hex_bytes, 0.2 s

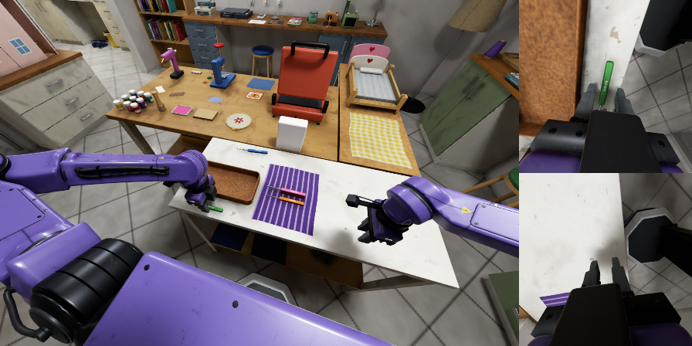R 307 512 161, 0 100 0, -28 0 -96, 24. L -184 558 282, -1 100 0, -26 0 -97, 36. Base. Camera 596, 0 80 60, 100 0 0

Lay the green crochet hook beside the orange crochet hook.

800800800800800800BEA80F7FD8AC7FE8087FF9CC800800800
